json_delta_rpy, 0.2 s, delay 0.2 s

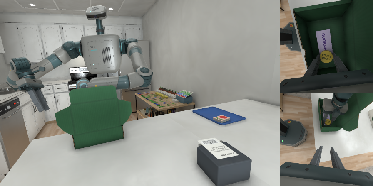R 550 -253 1109, 19 38 -91, 98 0 20, 35. L 568 -24 960, 0 0 -100, 97 26 0, 52. Base. Camera 1303 222 1325, -97 5 -22, 6 100 -6

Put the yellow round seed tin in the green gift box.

{"left": {"position": {"x": 0.1, "y": 0.0, "z": -0.3}, "rotation": {"roll": 0.0, "pitch": 0.2, "yaw": 0.0}, "grip": 0.48}}
